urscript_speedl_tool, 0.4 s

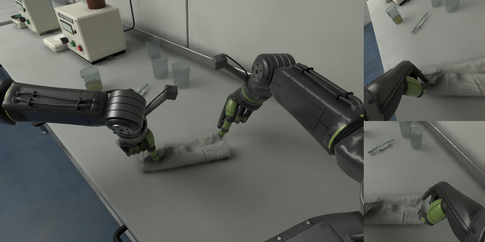R 91 426 460, -40 89 -23, 15 31 94, 20, tips 13 22 123, 18 71 126, 7 44 74, -10 41 65, -22 40 59. L -93 460 397, 32 94 -9, 54 -25 -80, 0, tips 16 -39 124, 18 -53 125, 7 -46 62, -10 -43 56, -22 -42 51. Camera 489, -3 65 76, 100 4 0

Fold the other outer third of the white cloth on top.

speedl(in_tool([-0.042, -0.028, 0.028, 0.07, -0.03, 0.36]), a=5) # right
rq_move(201) # right
set_thumb([0.001, -0.001, 0.002]) # right
set_index([-0.005, 0.001, -0.002]) # right
set_middle([0.000, 0.000, 0.000]) # right
set_ring([0.000, 0.000, 0.000]) # right
set_little([0.000, 0.000, 0.000]) # right
speedl(in_tool([0.000, 0.000, 0.000, 0.00, 0.00, 0.00]), a=5) # left
rq_move(254) # left
set_thumb([0.000, 0.000, 0.000]) # left
set_index([0.000, 0.000, 0.000]) # left
set_middle([0.000, 0.000, 0.000]) # left
set_ring([0.000, 0.000, 0.000]) # left
set_little([0.000, 0.000, 0.000]) # left
